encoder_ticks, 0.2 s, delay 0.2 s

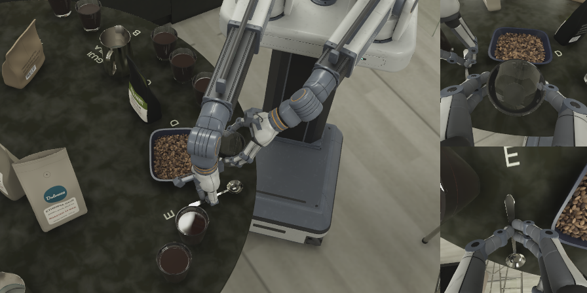R joints 2 89 226 2 -92 139, 687 -186 31, -4 4 -100, -78 -63 1, 0, tips 0 -7 144, 12 5 146, -12 5 145. L joints -20 83 42 43 -56 24, 545 -160 68, 26 -70 -66, -94 -34 0, 76, tips 0 50 146, 12 -44 147, -12 -44 147. Torso joints 715. Camera 1418 -26 1297, -57 -11 -81, -24 97 4
2074,3063,226,2074,1006,3627,0,0,-7,144,12,5,146,-12,5,145,1818,2997,42,2541,1410,2323,76,0,50,146,12,-44,147,-12,-44,147,715

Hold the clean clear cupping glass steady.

2074,3079,226,2075,990,3628,0,0,5,138,12,-5,141,-12,-3,141,1819,2996,42,2541,1410,2323,54,0,30,144,12,-27,145,-12,-27,145,715
